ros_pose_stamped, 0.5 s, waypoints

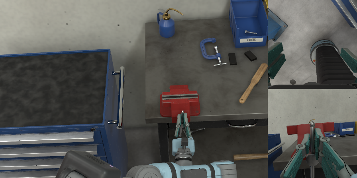R 251 -609 988, 67 -70 25, -71 -70 -9, 10. L 552 211 1001, 0 0 -100, 0 -100 0, 120. Camera -507 213 2371, 54 -43 -73, -69 -72 -9
right_pose: {position: {x: 0.2512, y: -0.6088, z: 0.9878}, orientation: {x: 0.550, y: -0.265, z: 0.741, w: 0.279}}
right_gripper: {position: 0.0095}
left_pose: {position: {x: 0.5516, y: 0.2114, z: 1.0006}, orientation: {x: -1.000, y: 0.000, z: 0.000, w: 0.001}}
left_gripper: {position: 0.1200}

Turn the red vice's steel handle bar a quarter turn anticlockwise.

right_pose: {position: {x: 0.2543, y: -0.6056, z: 0.9887}, orientation: {x: 0.563, y: -0.232, z: 0.732, w: 0.305}}
right_gripper: {position: 0.0000}
left_pose: {position: {x: 0.5519, y: 0.2120, z: 1.0003}, orientation: {x: -1.000, y: 0.000, z: 0.000, w: 0.000}}
